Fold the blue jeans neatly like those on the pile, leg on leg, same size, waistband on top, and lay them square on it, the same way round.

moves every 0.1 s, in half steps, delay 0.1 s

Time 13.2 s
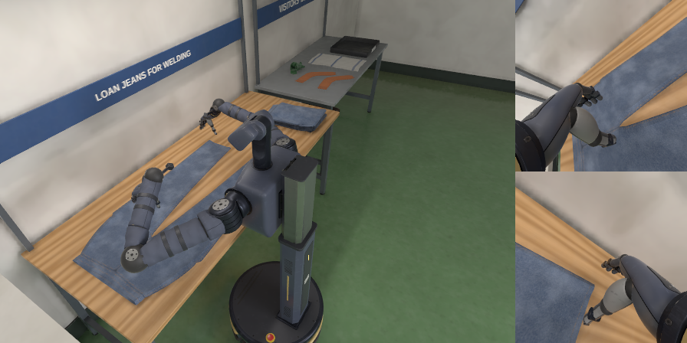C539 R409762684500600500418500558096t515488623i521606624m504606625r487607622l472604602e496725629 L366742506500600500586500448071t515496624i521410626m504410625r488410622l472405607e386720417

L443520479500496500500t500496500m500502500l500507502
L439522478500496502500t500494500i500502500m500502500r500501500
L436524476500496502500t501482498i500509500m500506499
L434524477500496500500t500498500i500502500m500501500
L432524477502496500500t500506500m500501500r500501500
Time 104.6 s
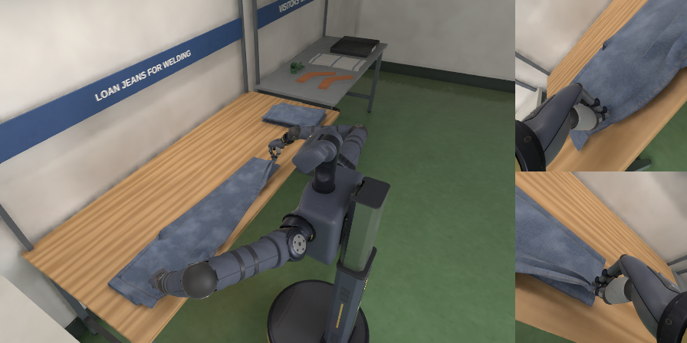C539 R509772621494600504416493553000t516538625i525549625m506548625r490543556l478541551e610717590 L394787433494600506563509423000t515453623i524454624m506454625r490459557l478459552e451684373

Ll500499499
Lr499499499l500499499
Lr499498499
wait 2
L498492500
L496484503500498500500
L494476503
L494470503500498500500
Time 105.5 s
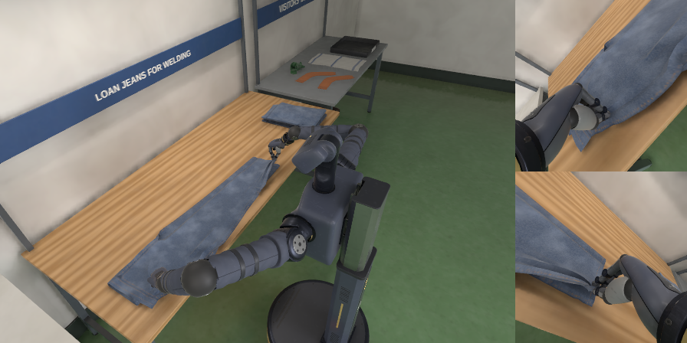C539 R509772621494600504416493553000t516538625i525549625m506548625r490543556l478541551e610717590 L393785433494600506564509424000t515453623i524454624m506454625r490457556l478458551e451681374

L495468505500496500500
L493468505500496500500t500504502i500498501m501497501
L493470505500496498500t499505501i501495501m500495501r500501504l501501503
L492470503i501496501r500502506l501502505
L494472503500498500500t499500499i499500500m499499500r500502507l501502506
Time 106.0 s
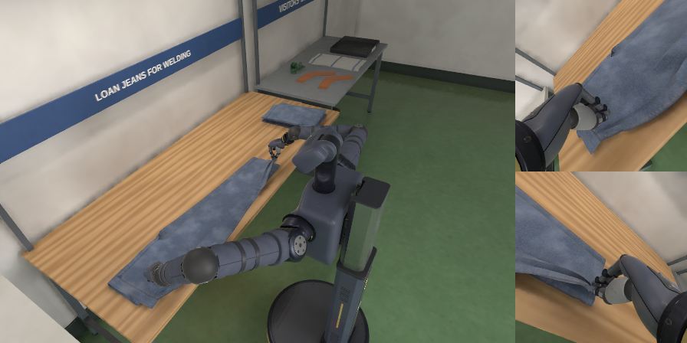C539 R509772621494600504416493553000t516538625i525549625m506548625r490543556l478541551e610717590 L392776434495600506566508426000t515455624i525449626m506450625r490458559l479460554e453673379

L494474503t500499499i499501500m499500500r500500502l500500502
L498484502500498500500
Li500502499m500499500
Lr500500499
Lm500499500l501500499
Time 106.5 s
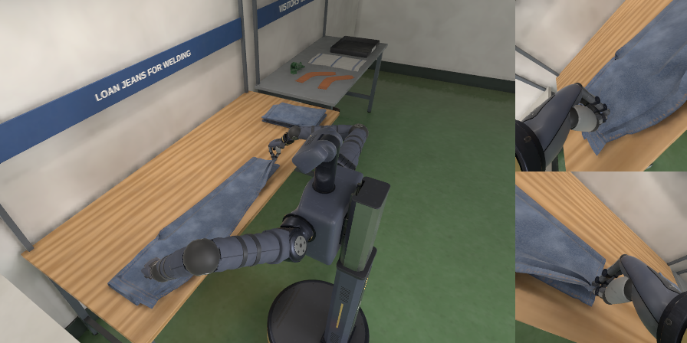C539 R509772621494600504416493553000t516538625i525549625m506548625r490543556l478541551e610717590 L391773434494600506567508427000t516455623i525449626m505450625r490458561l478460556e453670381

Lt500500499
L497504494t500505500i500497501m500496501r500501500l501500500
L493508491500502500500t499516501i501488501m499485502r500501503l500500502
L490512487t499524501i500480501m499481502r500502504
L490514487498502498500t500521500i500485499m500481500
L490516487498504498500t500512500i499488499m501489499r500500502l500500502
